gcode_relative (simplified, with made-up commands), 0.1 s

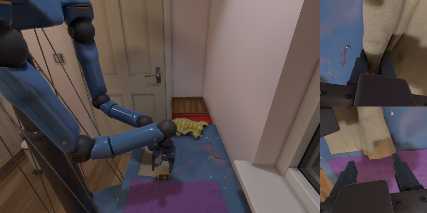R 443 -86 892, -14 1 -99, 99 -6 -14, 66. L 451 32 847, 39 -3 -92, -92 5 -39, 24. Base. Camera 494 -612 1504, -7 87 -48, 100 6 -5

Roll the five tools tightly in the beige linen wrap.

T2 G91 G1 X0.0 Y0.0 Z0.0 A0.0 B0.0 C0.0 S23.5
